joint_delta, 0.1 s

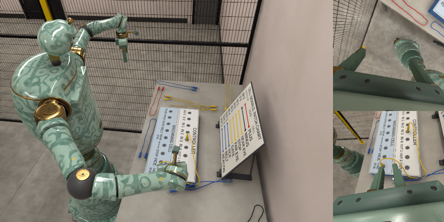R joints 85 66 -94 76 -68 89 -119, 476 -344 201, 0 74 -67, 100 0 0, 22. L joints -9 89 36 127 157 -139 92, 301 407 326, 0 0 -100, 0 -100 0, 110. Torso joints 408. Base. Camera 413 -920 1024, 7 74 -67, 99 -12 -2

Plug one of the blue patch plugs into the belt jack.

R500499500499500501499500 L500502499500499502499500 B525493500
